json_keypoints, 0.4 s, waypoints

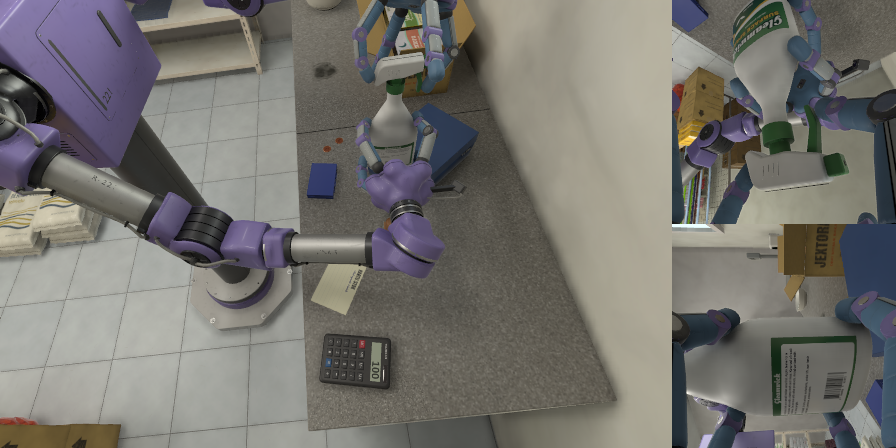R 691 -104 225, -10 99 -7, -70 -12 -71, 132, tips 0 -72 179, 82 -3 179, -3 80 179, -69 -1 179. L 698 -102 382, -21 -59 -78, 94 10 -33, 88, tips 0 55 178, 140 0 163, 0 -53 178, -143 0 161. Camera 643 -638 803, -9 49 -86, 100 3 -9
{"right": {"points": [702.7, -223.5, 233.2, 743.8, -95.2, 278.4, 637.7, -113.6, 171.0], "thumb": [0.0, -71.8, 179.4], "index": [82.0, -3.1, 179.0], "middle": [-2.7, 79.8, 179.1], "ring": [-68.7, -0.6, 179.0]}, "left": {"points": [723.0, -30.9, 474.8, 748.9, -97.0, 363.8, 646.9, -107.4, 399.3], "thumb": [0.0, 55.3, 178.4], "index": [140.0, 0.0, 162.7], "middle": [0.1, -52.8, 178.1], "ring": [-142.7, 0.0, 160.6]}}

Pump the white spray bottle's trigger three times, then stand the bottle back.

{"right": {"points": [702.5, -223.5, 234.6, 738.4, -96.1, 274.7, 642.7, -112.6, 177.6], "thumb": [0.0, -62.5, 178.7], "index": [44.5, 4.0, 175.0], "middle": [1.7, 44.7, 175.1], "ring": [-45.7, 1.4, 176.0]}, "left": {"points": [720.4, -31.2, 475.6, 731.1, -98.9, 369.9, 659.3, -106.2, 394.9], "thumb": [0.0, 38.0, 173.6], "index": [141.0, 0.0, 162.3], "middle": [0.2, -28.6, 170.5], "ring": [-141.1, 0.0, 161.7]}}
